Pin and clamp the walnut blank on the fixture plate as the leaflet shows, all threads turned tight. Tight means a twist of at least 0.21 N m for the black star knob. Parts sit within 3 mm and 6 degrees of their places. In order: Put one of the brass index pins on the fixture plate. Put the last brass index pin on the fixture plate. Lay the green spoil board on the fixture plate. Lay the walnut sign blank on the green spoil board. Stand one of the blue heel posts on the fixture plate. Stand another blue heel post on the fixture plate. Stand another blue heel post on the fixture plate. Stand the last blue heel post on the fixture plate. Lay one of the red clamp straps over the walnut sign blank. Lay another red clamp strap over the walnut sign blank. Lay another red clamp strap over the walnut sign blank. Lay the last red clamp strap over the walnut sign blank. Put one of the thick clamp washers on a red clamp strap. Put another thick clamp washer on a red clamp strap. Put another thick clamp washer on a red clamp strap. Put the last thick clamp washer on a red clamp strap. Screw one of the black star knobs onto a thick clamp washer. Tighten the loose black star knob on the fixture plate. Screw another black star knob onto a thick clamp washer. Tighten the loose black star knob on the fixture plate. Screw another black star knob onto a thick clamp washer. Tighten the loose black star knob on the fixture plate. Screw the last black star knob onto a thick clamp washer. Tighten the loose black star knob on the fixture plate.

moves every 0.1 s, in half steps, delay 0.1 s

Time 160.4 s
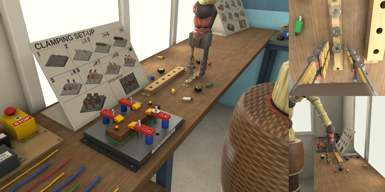C529 R561607501500600500419500559038e581454439

hold
hold
R501498497500500500475
hold
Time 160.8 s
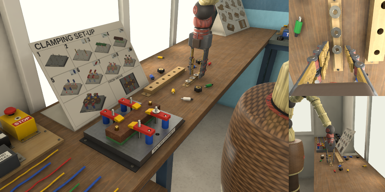C529 R561607500500600500419500559038e581454439

hold
R499496498
hold
hold
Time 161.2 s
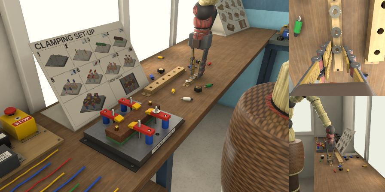C529 R561608500500600500419500559023e581455439

hold
hold
hold
hold
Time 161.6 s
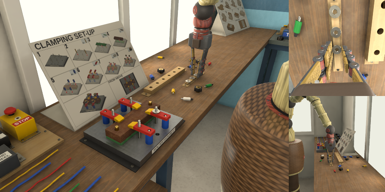C529 R561608500500600500419500559022e581455439

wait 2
R501490497
R501480497
R497458493
R491438484
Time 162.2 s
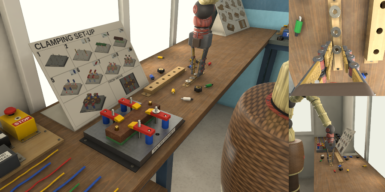C529 R561605500500600500419500559022e581452437

R471420467
R454414444
R436426424
R425444409
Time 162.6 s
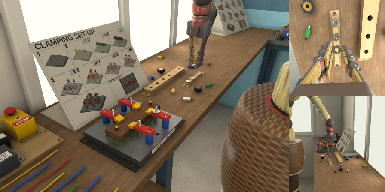C529 R554589492500600501419500559022e580441423

R418462403
R415472403
R414484401
R414490399
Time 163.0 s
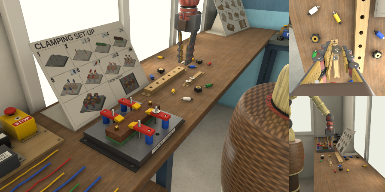C529 R539582474501600501419500559022e577437412

R415494396
R415496398
R415500398
R414500399
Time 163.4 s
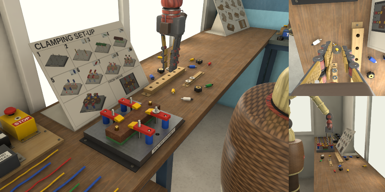C529 R521581453501600501419500559022e572434402

R414498399
R414498401
R418502403
R425506409
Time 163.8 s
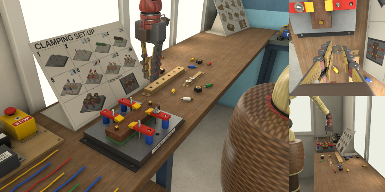C529 R503581432501600501419500559022e565435394

R440514428
R459522449
R481520473
R494512492
